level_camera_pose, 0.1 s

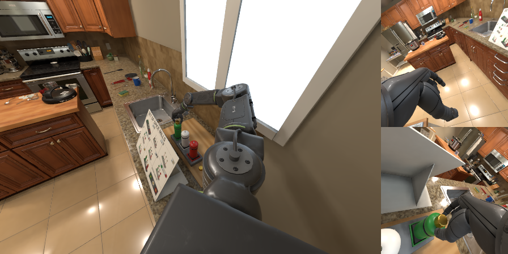R -83 528 643, 2 100 -1, -93 2 36, 16, tips 13 19 104, 14 59 105, 6 38 52, -8 36 47, -19 36 42. L -485 368 -240, 18 97 18, 71 0 -71, 37, tips 12 -5 104, 13 -73 106, 5 -37 62, -9 -34 55, -18 -33 50. Base. Head -65 42. Camera 1621, 0 67 75, 100 0 0
R479632411502600499407502536016t500500500i500500500m500500500r500500500l500500500 L379592190518597518571500429037t500500500i500500500m500500500r500500500l500500500 B500500500 E500500

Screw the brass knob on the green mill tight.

R479631411500600500401500489017i500499500 Lt500501500i500499500m499501500
